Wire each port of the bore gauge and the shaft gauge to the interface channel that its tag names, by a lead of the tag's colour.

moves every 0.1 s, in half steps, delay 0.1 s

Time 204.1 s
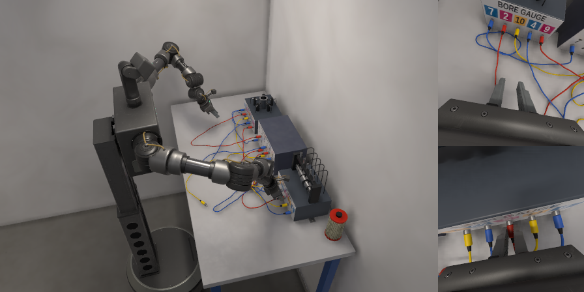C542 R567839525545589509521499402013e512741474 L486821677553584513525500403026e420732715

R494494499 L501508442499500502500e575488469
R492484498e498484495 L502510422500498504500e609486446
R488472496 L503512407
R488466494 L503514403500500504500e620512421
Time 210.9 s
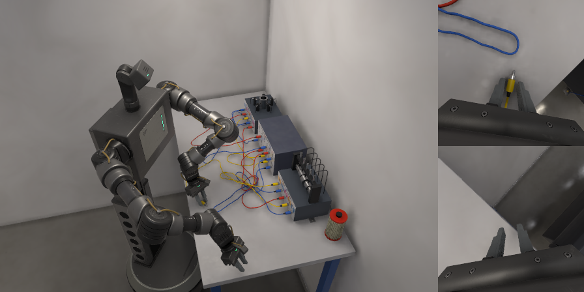C542 R514829428542589482461500408026e439734416 L467848527526593476431500427026e500750555

hold
hold
hold
hold
hold
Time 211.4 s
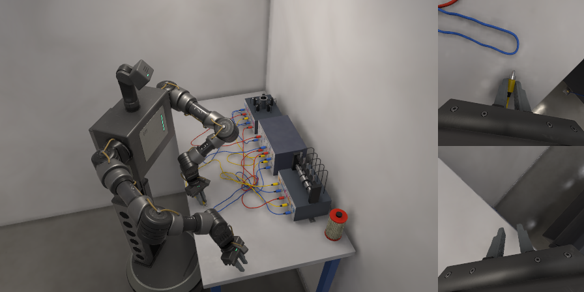C542 R514829428542589482461500408026e439734416 L467848527526593476431500427013e500750555

L499498502
L501488503
L503476504500498500500
L512454515501494503500
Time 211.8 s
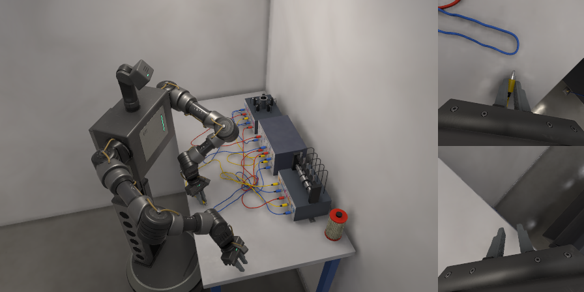C542 R514829428542589482461500408026e439734416 L468845527526593476432500427013e501748554

L523434530504490505500
L533422544507486508500e533412540
L541422555509482509500
L550430569510480512500
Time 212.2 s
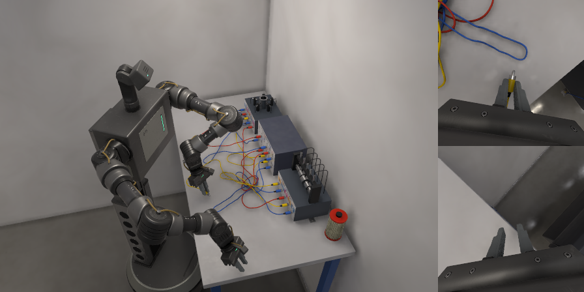C542 R514829428542589482461500408026e439734416 L474831535524595482439500421013e507732562

L555442576509476514500
L561458582508474511500
L567472584505472507500
L569482588503470504500
